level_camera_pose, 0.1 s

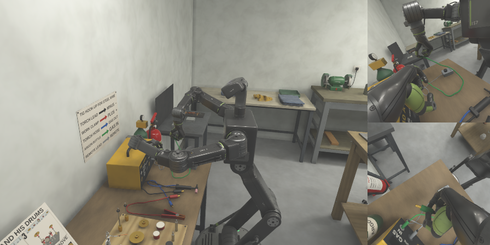R -67 756 1535, -60 80 9, 80 57 19, 1, tips 17 34 106, 19 56 109, 6 45 63, -10 43 56, -22 42 51. L -135 755 1317, 40 91 13, -29 26 -92, 16, tips 17 -25 106, 17 -69 107, 7 -43 74, -10 -40 66, -21 -40 60. Base. Camera 947, 0 38 92, 100 -1 0
R483689634440580509580557519001t500500500i500500500m500500500r500500500l500500500 L466689579540591513471526408016t500500500i500500500m500500500r500500500l500500500 B500500500

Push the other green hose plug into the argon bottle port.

R481685641445583495574551544000t502517490i505477483m500500499 L466689579540591513471527408016m500500499l499500499
